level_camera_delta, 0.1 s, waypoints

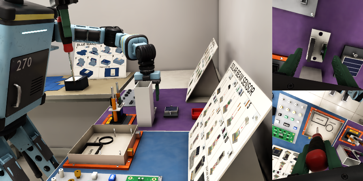R -200 27 751, 2 100 1, -41 0 91, 29. L 29 363 1120, 1 100 1, 98 0 -19, 63. Base. Camera 428, -2 28 96, 100 9 0

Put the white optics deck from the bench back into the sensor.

R500500500500499500472 L499521500500499500500 B500500500
